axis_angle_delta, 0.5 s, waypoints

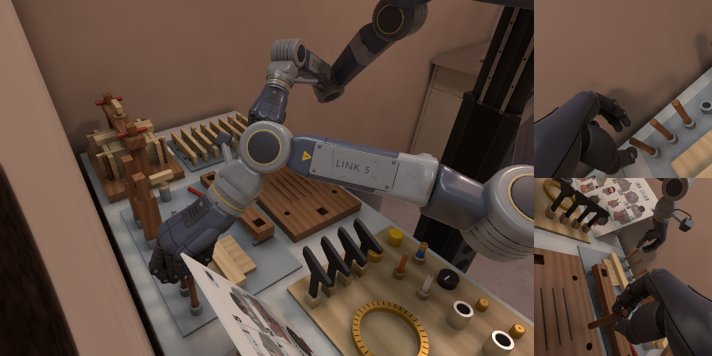R 464 -130 137, 28 6 -96, 51 84 20, 2, tips 15 37 124, 24 54 125, 6 55 125, -10 42 56, -22 42 51. L 700 138 126, 10 1 -100, -99 -6 -10, 29, tips 15 -25 124, 24 -69 125, 6 -69 125, -10 -40 66, -21 -39 60. Base. Camera 706 498 549, -29 -75 -59, -93 36 0

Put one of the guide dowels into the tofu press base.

right position: -10.2 -5.1 -1.1; rotation: -0.02 0.04 1.00 11.2; gripper: 0.0; thumb: 0.1 1.2 -0.4; index: -0.1 -0.6 -0.3; middle: 0.0 -0.6 -0.3; ring: 0.0 0.0 0.1; little: 0.1 0.0 0.1
left position: 0.0 0.0 0.0; gripper: 3.0; thumb: 0.0 0.0 0.0; index: 0.0 0.0 0.0; middle: 0.0 0.1 0.0; ring: 0.0 0.0 0.0; little: 0.0 0.0 -0.1
base: 0.0 0.0 0.0
